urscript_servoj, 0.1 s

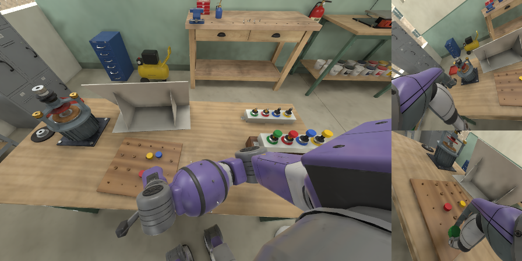R joints 54 16 -84 125 -4 -106 80, 313 50 67, 0 0 -100, 100 6 0, 13, tips 15 28 124, 16 67 125, 6 44 63, -10 42 56. L joints 81 116 -31 128 106 -69 23, 339 383 429, 0 0 -100, -100 0 0, 96, tips 15 12 123, 21 -106 124, 4 -106 125, -12 -107 122. Torso joints 450. Base. Head -24 53. Camera 146 -30 567, 55 -25 -80, -41 -91 0
servoj([0.9494, 0.2865, -1.4577, 2.1808, -0.0766, -1.8454, 1.3929]) # right
rq_move(220) # right
set_thumb([0.015, 0.028, 0.124]) # right
set_index([0.016, 0.067, 0.125]) # right
set_middle([0.006, 0.044, 0.063]) # right
set_ring([-0.010, 0.042, 0.056]) # right
servoj([1.4071, 2.0321, -0.5331, 2.2258, 1.8424, -1.1969, 0.4051]) # left
rq_move(0) # left
set_thumb([0.015, 0.012, 0.123]) # left
set_index([0.021, -0.106, 0.124]) # left
set_middle([0.004, -0.106, 0.125]) # left
set_ring([-0.012, -0.107, 0.122]) # left
set_torso([0.450])
set_base([0.000, 0.000, 0.0000])
set_head([-0.4204, 0.9261])

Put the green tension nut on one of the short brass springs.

servoj([0.9748, 0.3449, -1.3932, 2.2572, -0.0194, -1.8686, 1.3556]) # right
rq_move(255) # right
set_thumb([0.016, 0.041, 0.121]) # right
set_index([0.017, 0.054, 0.122]) # right
servoj([1.4057, 2.0312, -0.5309, 2.2265, 1.8416, -1.1976, 0.4071]) # left
set_base([0.000, 0.000, -0.0001])
set_head([-0.4229, 0.9264])
